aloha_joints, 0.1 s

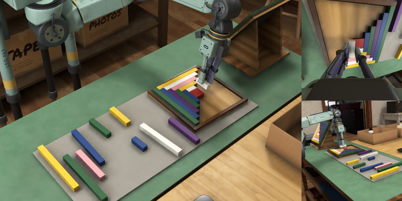R joints -80 102 86 79 -116 -96 1, 676 310 872, -1 -26 -97, -5 -96 26, 17. Torso joints 569. Base. Camera 1419 -580 1769, -57 50 -66, 66 75 0
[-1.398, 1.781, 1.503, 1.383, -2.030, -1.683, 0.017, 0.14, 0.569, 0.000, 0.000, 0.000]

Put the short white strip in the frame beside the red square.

[-1.399, 1.777, 1.505, 1.386, -2.026, -1.679, 0.016, 0.09, 0.569, 0.000, 0.000, 0.000]
